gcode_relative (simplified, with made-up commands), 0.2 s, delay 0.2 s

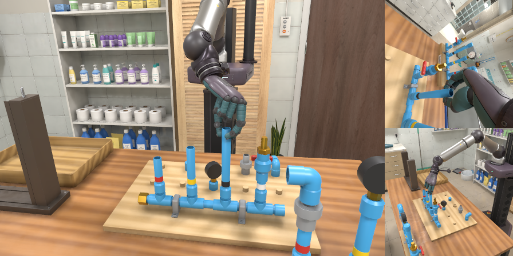R 755 249 999, 31 -7 -95, 32 95 4, 13, tips 13 33 124, 24 63 126, 6 59 125, -10 43 56, -22 42 51. Base. Camera 1358 402 1243, -87 -35 -35, -36 93 -3

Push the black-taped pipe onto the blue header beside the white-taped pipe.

G91 G1 X-0.5 Y0.1 Z0.4 A0.0 B0.0 C0.0 S19.7
M100 (thumb) -0.8 -6.4 0.8
M100 (index) 0.4 5.3 0.7
M100 (middle) -0.1 5.2 0.9
